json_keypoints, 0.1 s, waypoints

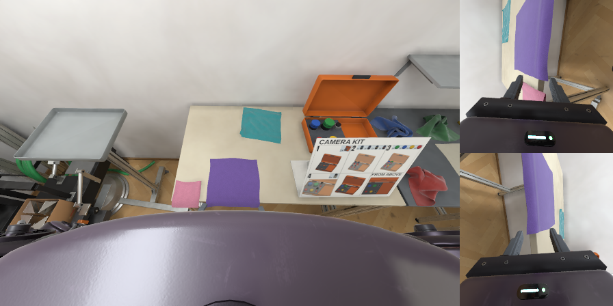R 217 -130 26, 88 26 -40, 42 -1 91, 55. L 225 107 38, 82 -28 -50, -52 1 -86, 55. Base. Head 0 60. Camera 116 1 727, 50 0 -87, 0 -100 0
{"right": {"points": [111.9, -160.5, 74.5, 201.5, -129.3, -8.0, 233.0, -129.9, 60.3]}, "left": {"points": [126.6, 140.4, 97.7, 205.7, 107.7, 5.5, 244.7, 107.0, 69.9]}, "base": [0.0, 0.0, 0.000], "head": [0.001, 1.051]}

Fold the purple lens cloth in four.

{"right": {"points": [114.7, -160.6, 57.9, 206.3, -129.4, -22.4, 236.1, -129.8, 46.7]}, "left": {"points": [115.5, 140.8, 70.9, 204.4, 107.4, -11.5, 235.9, 107.3, 56.9]}, "base": [0.1, 0.7, 0.000], "head": [0.014, 1.046]}
